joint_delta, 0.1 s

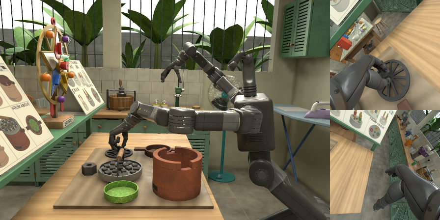R joints 137 40 -83 87 -90 97 -133, 518 -201 354, 0 0 -100, 100 0 0, 96, tips 15 -12 123, 21 106 124, 4 106 125, -13 107 122, -28 104 102. L joints 105 44 -96 85 64 -66 58, 651 260 43, 0 0 -100, -98 -17 0, 10, tips 15 -33 124, 24 -58 125, 6 -58 125, -10 -40 62, -21 -40 56. Torso joints 191. Base. Camera 104 1332 442, 28 -95 -17, -96 -29 3

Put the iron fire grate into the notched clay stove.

R500501500501500500500500 L511499508497510487490490t501488496i499505498m500506497r500500497l501499498 B500500500
